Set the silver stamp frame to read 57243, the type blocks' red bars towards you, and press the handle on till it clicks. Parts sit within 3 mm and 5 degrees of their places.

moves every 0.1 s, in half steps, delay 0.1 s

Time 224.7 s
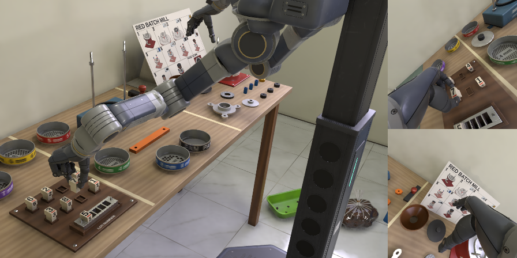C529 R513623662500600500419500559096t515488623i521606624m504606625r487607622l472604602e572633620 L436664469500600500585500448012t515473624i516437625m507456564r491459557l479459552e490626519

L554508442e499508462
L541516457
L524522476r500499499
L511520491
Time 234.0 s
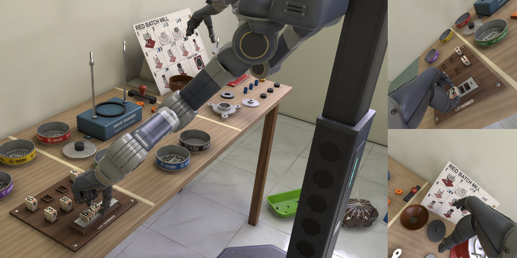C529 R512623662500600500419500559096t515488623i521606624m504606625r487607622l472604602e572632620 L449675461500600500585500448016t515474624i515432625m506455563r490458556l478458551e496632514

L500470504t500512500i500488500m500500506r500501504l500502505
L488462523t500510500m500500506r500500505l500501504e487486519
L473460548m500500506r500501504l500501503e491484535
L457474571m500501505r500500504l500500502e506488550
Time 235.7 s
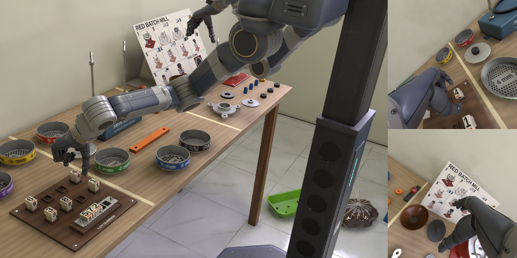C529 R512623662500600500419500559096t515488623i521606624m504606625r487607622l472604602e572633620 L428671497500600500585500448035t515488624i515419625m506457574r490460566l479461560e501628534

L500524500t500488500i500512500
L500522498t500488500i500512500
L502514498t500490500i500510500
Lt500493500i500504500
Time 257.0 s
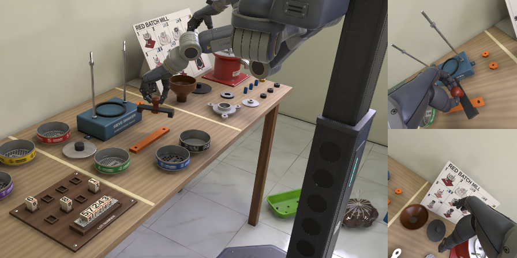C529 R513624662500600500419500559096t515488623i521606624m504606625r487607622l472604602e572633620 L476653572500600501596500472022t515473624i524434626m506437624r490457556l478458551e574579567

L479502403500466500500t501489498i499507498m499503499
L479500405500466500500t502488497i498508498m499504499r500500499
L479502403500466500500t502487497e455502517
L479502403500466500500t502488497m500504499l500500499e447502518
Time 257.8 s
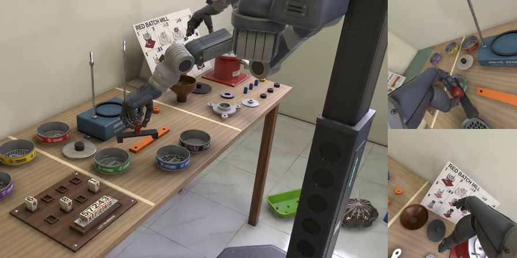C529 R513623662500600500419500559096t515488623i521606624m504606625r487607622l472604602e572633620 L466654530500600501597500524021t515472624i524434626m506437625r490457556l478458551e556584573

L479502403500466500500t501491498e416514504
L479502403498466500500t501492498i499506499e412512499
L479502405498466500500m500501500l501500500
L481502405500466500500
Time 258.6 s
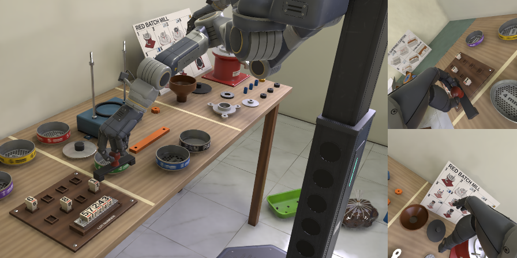C529 R513623662500600500419500559096t515488623i521606624m504606625r487607622l472604602e572633620 L456655488501600501572499570022t515473624i524434626m506437625r490457556l478458551e516590569

L479502401498486502500t501492498i499506499m500502499
L481506407t502487496i498507498m500504498
L484514423t502485496i498508498m500505498r500499499
L492522452i499509498l500500499
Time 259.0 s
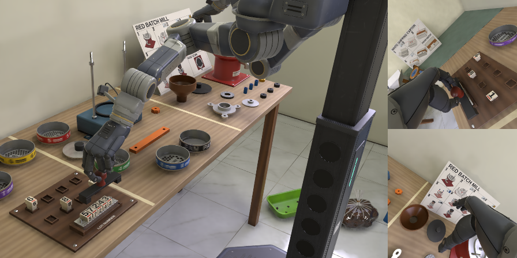C529 R512623662500600500419500559096t515488623i521606624m504606625r487607622l472604602e572633620 L451656467500600500563500578022t515472624i524434625m506437625r490458557l478458552e497595557

L499522480t502485496i499510497m500506498
L502514496t501488497i499509498m500505499
Lt501491498i499508498m500503499
Li499507498
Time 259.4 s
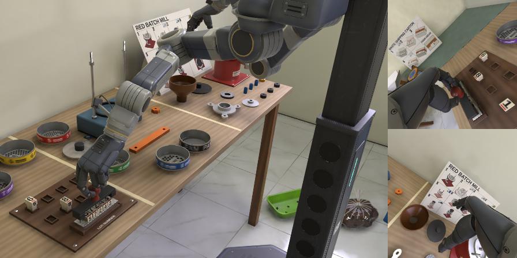C529 R512623662500600500419500559096t515488623i521606624m504606625r487607622l472604602e572633620 L450661460500600500563500578021t515472624i524434626m506438625r490457556l478458551e493600551

Lt501492498m500502499
Lt501493498i499506498
Lt501493499i499505499
Lt501492498l501500500
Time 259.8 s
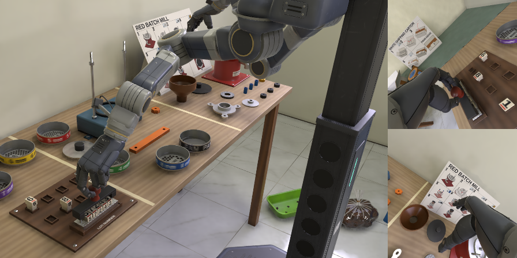C529 R512623662500600500419500559096t515488623i521606624m504606625r487607622l472604602e572633620 L450661461500600500563500578022t515473624i524435625m506438625r490457556l478458551e493600551

Lt502490498i499506499
hold
Lt501492498
hold
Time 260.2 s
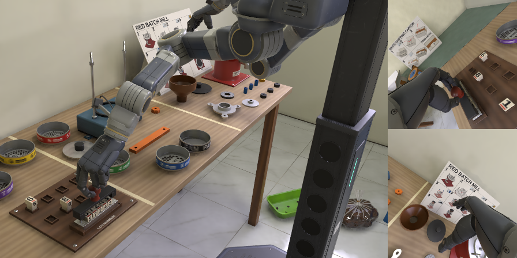C529 R512623662500600500419500559096t515488623i521606624m504606625r487607622l472604602e572633620 L450661461500600500563500578022t515472624i524434626m506437625r490457556l478458551e493600552

Lt501494499
L502500500i499505499m500501500r500500501l500500501
L502500502
Lr500501501
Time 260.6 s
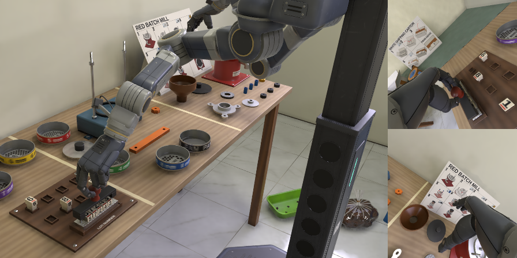C529 R512623662500600500419500559096t515488623i521606624m504606625r487607622l472604602e572633620 L450661461500600500563500578022t515473624i524435626m506437625r490457556l478458551e493600552

Lt501495499l501501501
Lm500501499r500501501
Lt501496499i499504498r500501502l501501502
L504498498500498500500i499504499
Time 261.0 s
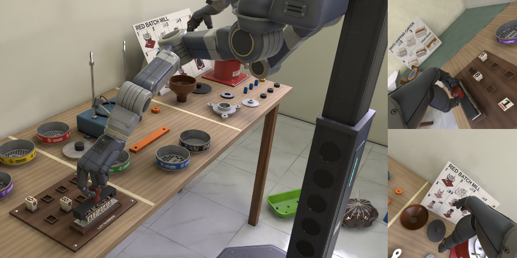C529 R512623662500600500419500559096t515488623i521606624m504606625r487607622l472604602e572633620 L450661461500600500563500578022t515473624i524434626m506437625r490458558l479459553e493600552

L506498498500496500500
L506500498t501491498i499505499
L504502500t501490498i499506498m500502499r499499498l500499499e498494502
L504506500i499507498l500499498
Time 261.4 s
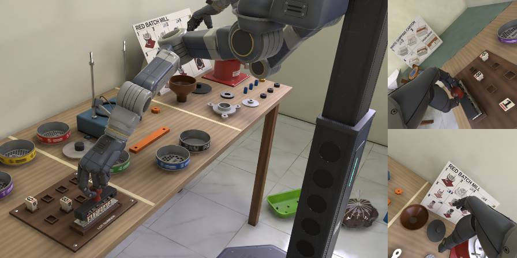C529 R512623662500600500419500559096t515488623i521606624m504606625r487607622l472604602e572633620 L450661461500600500561500579022t515473624i524434626m506437624r490459559l479460554e493600552

L502510498r500499498
L502514498t501492498r500499498l500499498
L502514500
L502510500
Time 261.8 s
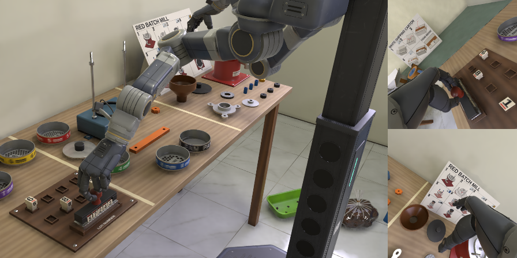C529 R512623662500600500419500559096t515488623i521606624m504606625r487607622l472604602e572633620 L450664461500600500561500579022t515473624i524434626m506437624r490457557l478458552e493600552

hold
hold
L502504500t501489497i499508498m500503499
L502508500t501483495i498511497m500506498
L502512500t502479493i498513496m500508497
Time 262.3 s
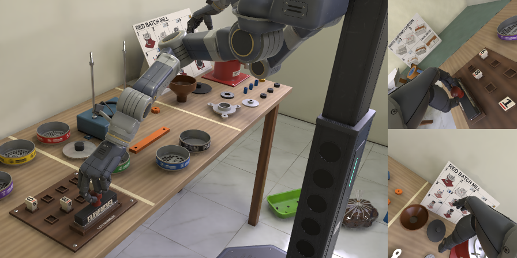C529 R513623662500600500419500559096t515488623i521606624m504606625r487607622l472604602e572633620 L450665461500600500561500579022t515473624i524434626m506438624r490457556l478458551e494601551

L502516498t503476492i498515495m500509496
L502518498t503473491i498516495m500510496
L500520500t503472490i497516495
hold
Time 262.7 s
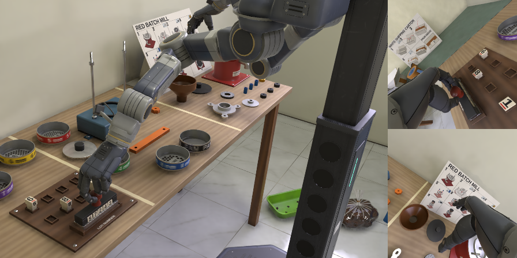C529 R513623662500600500419500559096t515488623i521606624m504606625r487607622l472604602e572633620 L450665461499600499561501579020t515472624i524435625m506439624r490457556l478458551e494602551

L500518500t503473490i497515495m499510496
L502512500
L502504498t503475492i498514496
L502498498
L502494498t503477493i498514496m500509497
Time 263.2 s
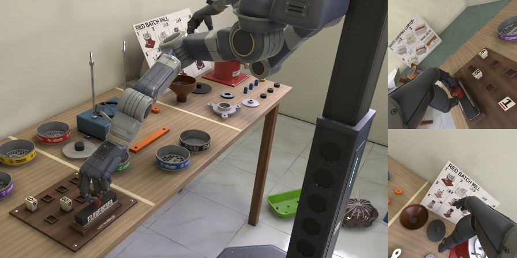C529 R513623662500600500419500559096t515488623i521606624m504606625r487607622l472604602e572633620 L450665461499600500561501579020t514471624i524435625m506438624r490457556l478458551e494602551

L502492498t503479493i498513496m500508497
L502492500t502487496i499510497m500505498r500500499
L502494500t502489497i499509498m500504498
Lt501489497
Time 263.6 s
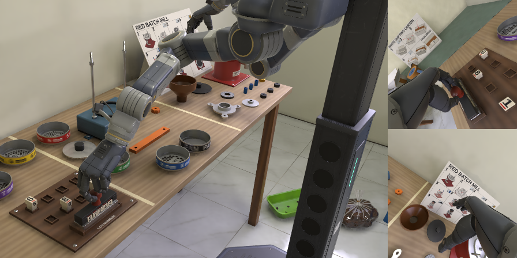C529 R512623662500600500419500559096t515488623i521606624m504606625r487607622l472604602e572633620 L450664461500600500561500579020t514471624i524434626m506438625r490457556l478458551e494601552

Li498508498
hold
Lt501487497
hold
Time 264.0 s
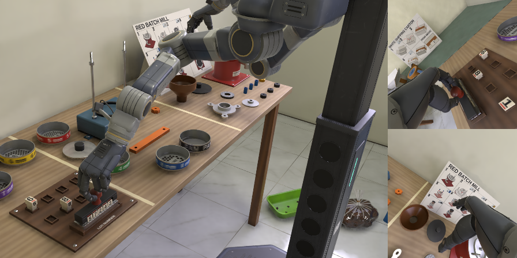C529 R512623662500600500419500559096t515488623i521606624m504606625r487607622l472604602e572633620 L450664461500600500561500579021t514472624i524434626m506438624r490457556l478458551e494601552

Li499509497m500505498
hold
hold
L502496498t502486496
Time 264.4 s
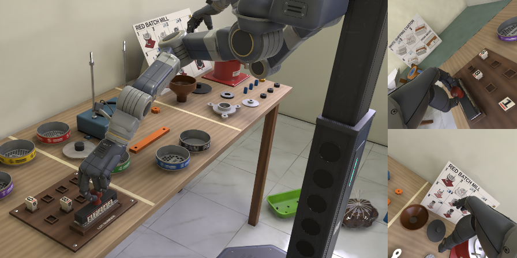C529 R512623662500600500419500559096t515488623i521606624m504606625r487607622l472604602e572633620 L450664461500600500561500579021t514472624i524435625m506438624r490457556l478458551e494601552

L502492500
L502490500
L502492500
L502494498t501485496
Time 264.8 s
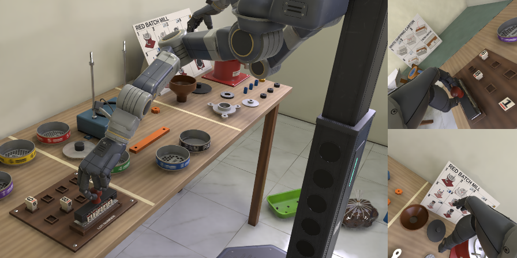C529 R512623662500600500419500559096t515488623i521606624m504606625r487607622l472604602e572633620 L450662461500600500561500579021t514472624i524434625m506438624r490457556l478458551e494600552

Li498509498
hold
hold
hold
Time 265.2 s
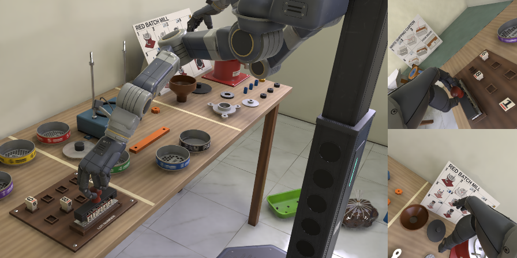C529 R512623662500600500419500559096t515488623i521606624m504606625r487607622l472604602e572633620 L450662461500600500561500579021t514472624i524434626m506438624r490457556l478458551e493600552

L502504500
L502510500
L502512500t501487496e500498500
L502510500
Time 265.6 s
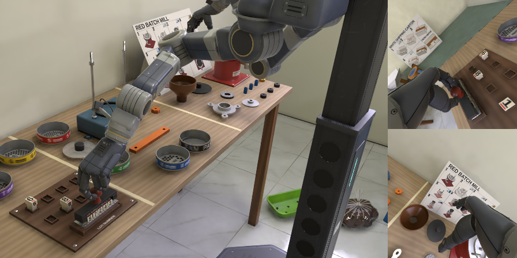C529 R512623662500600500419500559096t515488623i521606624m504606625r487607622l472604602e572633620 L450663461500600500561500579021t514472624i524434626m506438624r490457556l478458551e494601552

L502510500
L504512500
L502514500t502484496i499510497m500505498
L502518500t502480494i499512496m500507497
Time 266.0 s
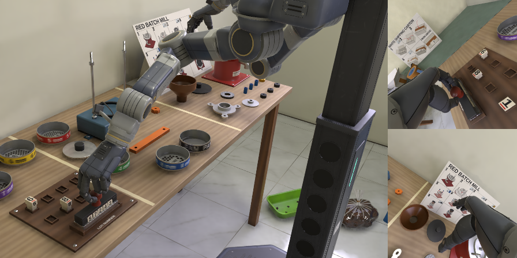C529 R513623662500600500419500559096t515488623i521606624m504606625r487607622l472604602e572632620 L450665461499600499561501579021t514472624i523435626m506438624r490457556l478458551e494601551

L502522500t503476492i498514496m500509497
L502526500t503474491i498514495m500510496
L502526500502500498500t504472490i497515495
hold
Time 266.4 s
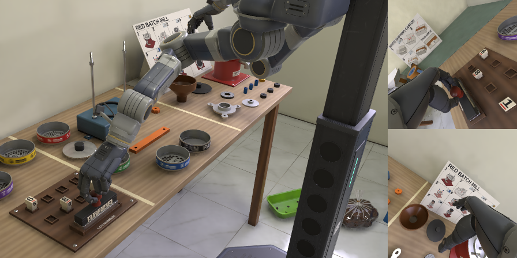C529 R513623662500600500419500559096t515488623i521606624m504606625r487607622l472604602e572632620 L450666461499600499561502579019t514472624i524435625m506439623r490457556l478458551e494602551

hold
L500526500
Lt504474491i498515496
L502518500
L502512500t504476492i498514496m500508497
L500504500
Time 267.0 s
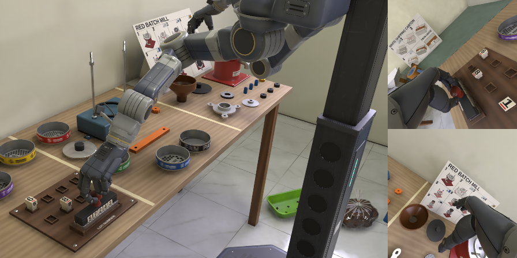C529 R513623662500600500419500559096t515488623i521606624m504606625r487607622l472604602e572632620 L450666461499600499561501579019t514471624i524435625m506439623r490457556l478458551e494602551

L502498500t503478493i498513496m500507497
L502494500t503479494i498512497
L502490500t503480494m500507497
L502490500t502487497i498508498m500504499
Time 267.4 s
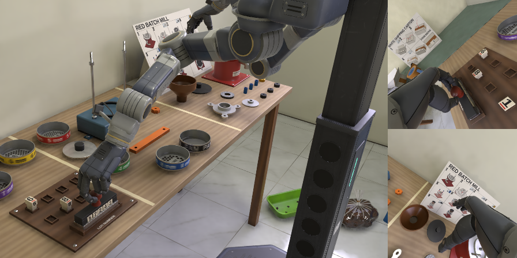C529 R512623662500600500419500559096t515488623i521606624m504606625r487607622l472604602e572633620 L450665461500600500561500579020t514471624i525434626m506439624r490457556l478458551e494602552

Li498509497
Lt501489498i498508498m500504499
Lt502488497m500504498
L502498498t502486496
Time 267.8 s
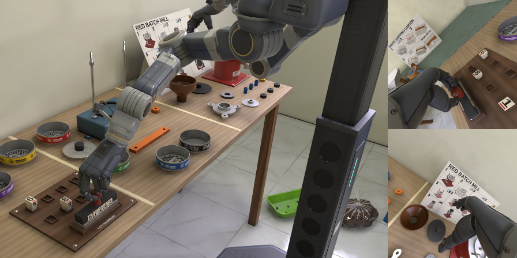C529 R512623662500600500419500559096t515488623i521606624m504606625r487607622l472604602e572632620 L450664461500600500561500579021t514472624i524434626m506438625r490457556l478458551e494601552

Li499509498
Lt501487496
Lm500505498
hold
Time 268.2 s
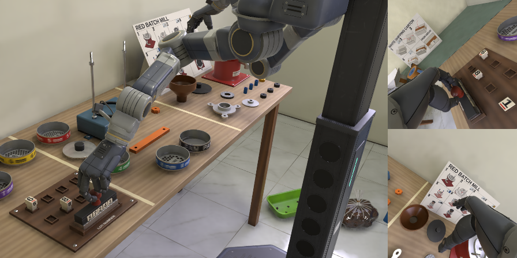C529 R512623662500600500419500559096t515488623i521606624m504606625r487607622l472604602e572632620 L450664461500600500561500579021t514471624i525434626m506438624r490457556l478458551e494601552

Lt501491498i499507498m500504499
L502502500t500497499i499502499m500501499
L502506500t500501500i500499500m500499500
L502506500t500502500i500497500m500498500
Lt500503500i500496500m500496500
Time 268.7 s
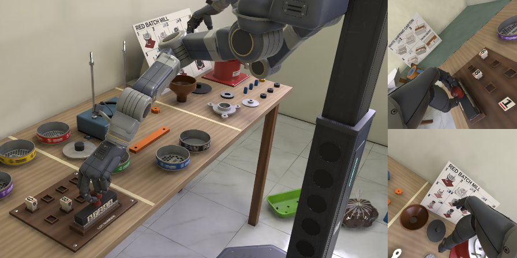C529 R512623662500600500419500559096t515488623i521606624m504606625r487607622l472604602e572632620 L450665461500600500561500579023t514473624i525433626m506438624r490457556l478458551e494602552

Lt500504500i500495500m500495500
Lt501511500i500489499m500486500r500502504l501502502
L502498498t501518500i499483499m500480501r500501504l500501502
L502494498m500483501r500502507l501502506
